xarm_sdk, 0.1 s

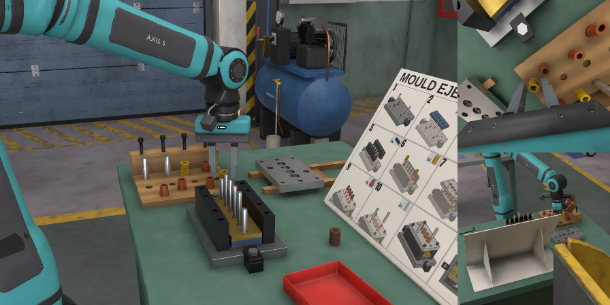R 424 195 40, 0 0 -100, -93 36 0, 31. Camera 171 -744 431, 26 91 -34, 96 -27 -1
arm.set_servo_cartesian([423.8, 194.7, 40.1, -179.9, -0.2, -111.2])
arm.set_gripper_position(238)

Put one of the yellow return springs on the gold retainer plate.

arm.set_servo_cartesian([424.0, 195.1, 40.0, -180.0, -0.3, -111.7])
arm.set_gripper_position(0)
